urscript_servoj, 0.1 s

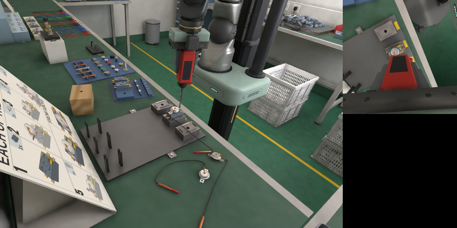R joints -16 2 10 129 -1 49 -43, 352 150 215, 0 -1 -100, -93 35 -1, 42. Torso joints 465. Base. Camera 772 632 503, -50 -63 -60, -82 57 8
servoj([-0.2808, 0.0282, 0.1746, 2.2519, -0.0160, 0.8613, -0.7422])
rq_move(158)
set_torso([0.465])
set_base([0.000, 0.000, 0.0000])

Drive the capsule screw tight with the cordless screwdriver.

servoj([-0.2786, 0.0130, 0.1738, 2.2371, -0.0121, 0.8898, -0.7595])
rq_move(209)
set_base([0.000, 0.000, 0.0001])
